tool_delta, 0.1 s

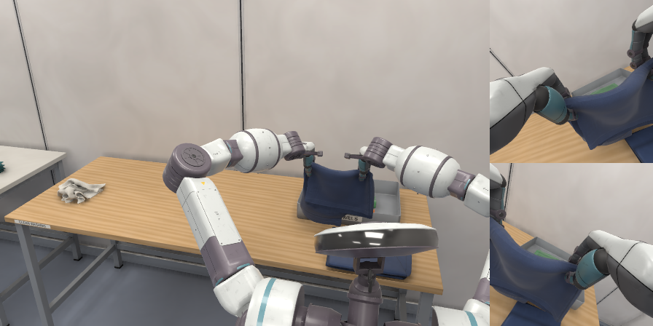R 445 707 1510, -1 94 35, 26 -33 91, 5, tips 23 45 153, 30 70 154, 6 71 154. L 247 704 1563, 20 93 30, -26 35 -90, 0, tips 20 -42 155, 30 -63 155, 6 -62 154. Base. Camera 1799, -1 40 92, 100 2 0

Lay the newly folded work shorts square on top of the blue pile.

R501500500500500500495t501517494i499489496m500496498 L499500499500500500501t503472491i499513494m500505497 B503476500
